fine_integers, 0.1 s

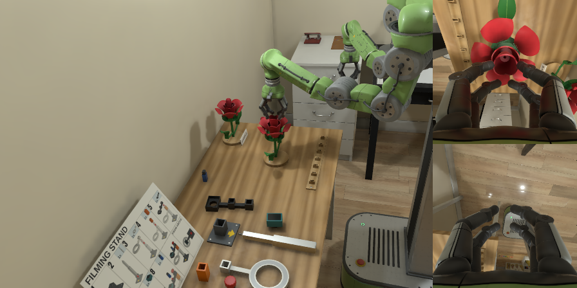R 280 -496 168, 0 0 -100, -99 -17 0, 18, tips 18 -17 147, 18 17 147, -18 17 147, -18 -17 147. L 551 17 235, 0 0 -100, 100 0 0, 36, tips 19 27 146, 18 -26 146, -18 -14 143, -18 13 143. Base. Camera 197 1406 1094, 35 -75 -56, -93 -33 -14
28048,-49647,16849,24012,-20204,10,1814,1812,-1721,14682,1842,1693,14693,-1842,1685,14651,-1842,-1687,14687,55074,1719,23463,22246,22139,8,3646,1891,2684,14647,1842,-2562,14588,-1842,-1354,14299,-1842,1348,14299,0,0,0

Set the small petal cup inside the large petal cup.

28172,-49648,16796,24010,-20186,-6,1829,1807,-1719,14686,1842,1684,14697,-1842,1692,14623,-1842,-1678,14691,55202,1703,23378,22249,22126,0,2193,1889,1697,14400,1842,-1250,14188,-1842,-1393,14279,-1842,1385,14278,0,-3,0
